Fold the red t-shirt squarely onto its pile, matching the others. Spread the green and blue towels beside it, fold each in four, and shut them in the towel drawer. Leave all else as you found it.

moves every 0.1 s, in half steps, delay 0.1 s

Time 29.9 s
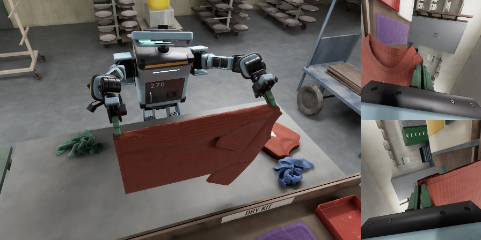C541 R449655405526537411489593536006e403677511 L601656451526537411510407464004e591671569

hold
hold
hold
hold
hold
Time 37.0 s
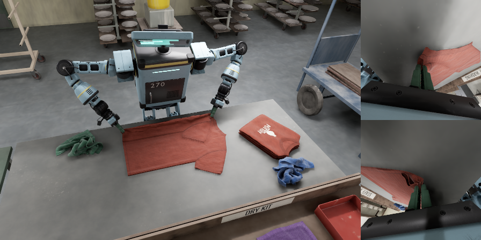C541 R411791549559578479475543587005e332691584 L563792595463578450526457413004e607694671

R495518527493500501500 L492516521496498496500
R497512517496500501500 L495510513497500497500
R498504507
hold
hold
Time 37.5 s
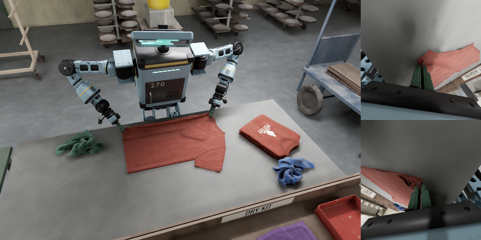C541 R411793553558578475475546585005e332694590 L561794598465578448525454415004e604697676

hold
hold
hold
L500500500501500501500
hold
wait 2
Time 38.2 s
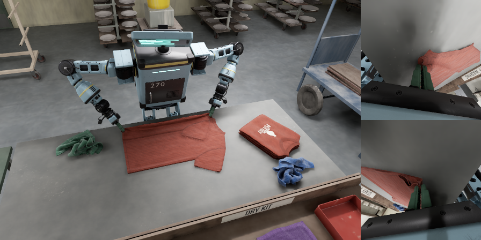C541 R411793553558578475475546585005e332694590 L561794598465578448525455415004e604696675

hold
R499500501500500500510 L500500503500500500510
R499500501500500500504 L500500503500500500505
hold
hold
R501500501500500500509 L500500500500500500509
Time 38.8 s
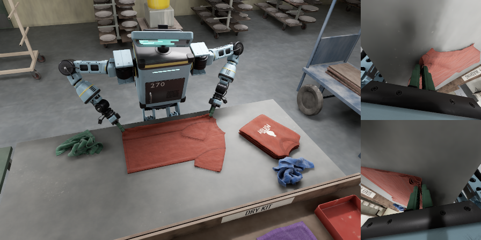C541 R411793553558578475475546585008e332694590 L561794598465578448525455415007e604696675

R500500503 L501498501
R499498501500500500514 L501498501500500500512
R496496498 L501498501
R493496498 L507496502
R485494495 L515492505
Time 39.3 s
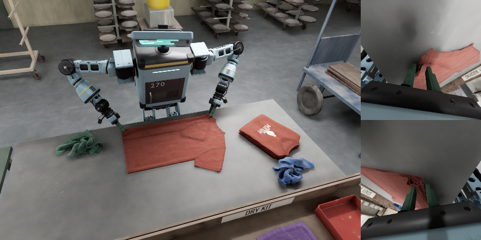C541 R410793553558578475475546585025e332692590 L562794599465578448525455415025e605694675

R479490492 L522490506
R475488491 L525490506
R473488489500500500503 L528488507
R473488489500500500507 L528488504500500500506
R481484485504500502500 L524482496504500499500
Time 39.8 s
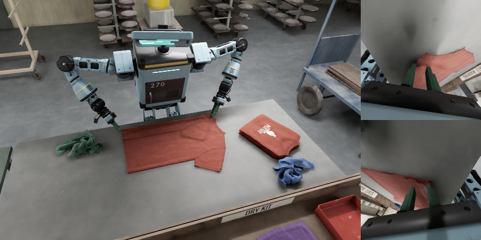C541 R402789551557578476474545585032e333683585 L570790600465578449526455414031e609683666

R491476478507500504500 L523476489507498499500
R496470476507502504503 L523470484510498499503
R501472469508502506500 L522472474511500500500
R507476461508500506500 L520476462511500500500
R511480456510500505500 L518480452510500499503
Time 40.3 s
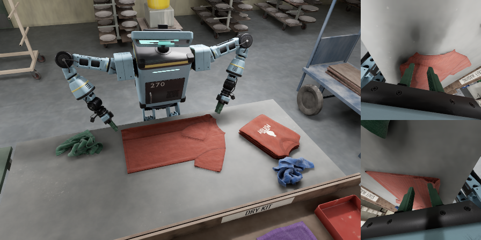C541 R402783544553582481473538589035e338671572 L575784595465582455526463411034e612670651

R510478452507502504500 L519478447508500500500
R513480449507502504500 L517478445508498500500e501464417
R513478447508500506505 L516478441510498499503e494460412
R516476444508500506500 L520476437510500499500e483452395
R516474441508500506503 L522474433511500500500e468444376
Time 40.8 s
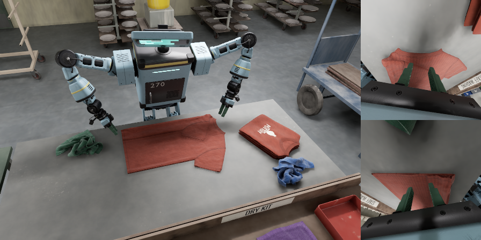C541 R406776528548587488472528592043e352658552 L581777577466587464527472408040e611658626

R515472440510502505500 L518472431511498500500e452442370
R516470444510502507500 L515470434510498499505e439446379
R514464445508500512500e608444454 L516464438510498496500e432450405
R513462452504500513504e583454480 L514462448510498493500e445458445
R511468465502502511500e542468501 L511466459509498492500e469472488
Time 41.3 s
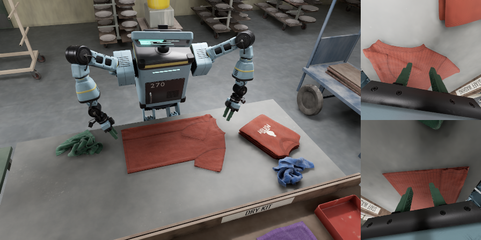C541 R409768514541591493471520594047e379644537 L584769562469591472528480406045e595644598

R509472472501502510500e511480512 L508470468506498492500e490482512
R507474472500502511500e498484518 L508472468505498490504e494486517
R508472471500502511500e495486518 L507470466505498490500e495486515
R508474473501502513500e495490515 L505472468506498492500e495490513
R509470472500502511504e495488515 L505468468506498492500e497488514
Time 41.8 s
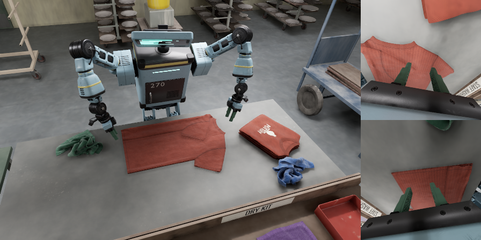C541 R412759506531595493471517594047e380639541 L586760552477595476527483405049e593640601

R512468472501504513500e498492513 L502466468507496490500e495492510
R515456464499504517500e501488513 L501456458507496487500e493488510
R518452461498504518500e504490510 L501450455509498486503e491490505
R521448461498504518500e505490509 L500446453510496485500e491492503
R522446462499504517503e506494503 L497444456509496483500e493494498
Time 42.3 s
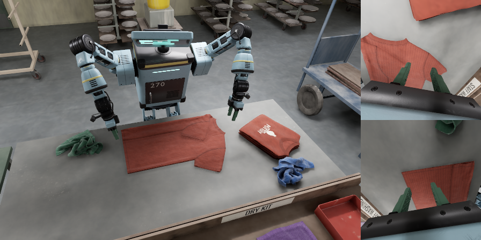C541 R418748497518598492471513595051e381636544 L586748541489598484528488405052e591637603

R524442464499502517500e506496500 L494440456508498485500e494494497
R525444468499502517500e506498497 L494442459507498487503e496498493
R522454474500502514500e509502495 L494452464507498490500e498504489
R516462479498502510500e507500496 L494460473506498492500e497502491
R512474486500502506500e503500497 L495474483504498493500e499502493
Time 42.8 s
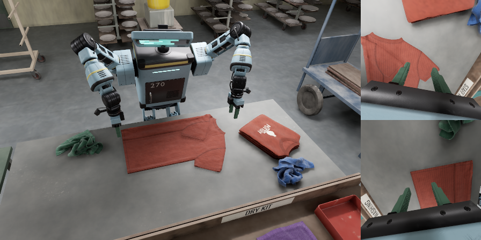C541 R424733489503600491471509595054e383636544 L584733531502600491528491405055e590637601

R506486495500502503500e502502496 L497486491
R501496499 L499496499
hold
hold
hold
hold
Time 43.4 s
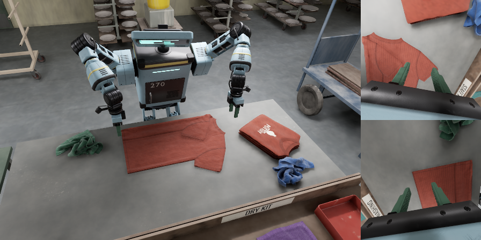C541 R424732489503600491472509596054e383636544 L584732530502600492529491405055e590637600

L501500499499500501500
L500500497496502504500
L502498496493502507500
L506496495488502508500e512504519
L507494493487504510500e511502523
L507492490483504511500e516506529
